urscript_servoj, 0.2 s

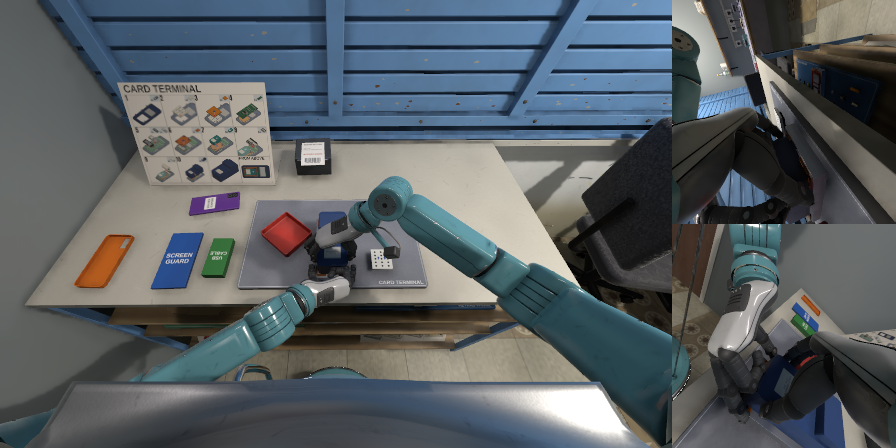R joints 42 18 -54 95 63 -71 -37, 400 7 72, 0 1 -100, 0 100 1, 68, tips 15 7 125, 21 90 126, 4 90 125. L joints 7 25 -55 114 -13 -33 -37, 383 8 44, 85 0 -53, 0 100 0, 60, tips 15 4 124, 15 -98 125, 6 -44 74. Torso joints 373. Base. Head 0 54. Camera 120 0 599, 58 0 -81, 0 -100 0
servoj([0.7286, 0.3201, -0.9495, 1.6533, 1.0950, -1.2470, -0.6435]) # right
rq_move(75) # right
set_thumb([0.015, 0.007, 0.125]) # right
set_index([0.021, 0.090, 0.126]) # right
set_middle([0.004, 0.090, 0.125]) # right
servoj([0.1156, 0.4434, -0.9679, 1.9894, -0.2280, -0.5768, -0.6422]) # left
rq_move(95) # left
set_thumb([0.015, 0.004, 0.124]) # left
set_index([0.015, -0.098, 0.125]) # left
set_middle([0.006, -0.044, 0.074]) # left
set_torso([0.373])
set_base([0.000, 0.000, 0.0000])
set_head([0.0008, 0.9493])

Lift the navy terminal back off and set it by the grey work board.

servoj([0.7342, 0.3161, -0.9447, 1.6417, 1.1157, -1.2507, -0.6581]) # right
rq_move(115) # right
set_thumb([0.018, 0.047, 0.117]) # right
set_index([0.021, 0.062, 0.123]) # right
set_middle([0.004, 0.075, 0.123]) # right
set_middle([0.006, -0.043, 0.074]) # left
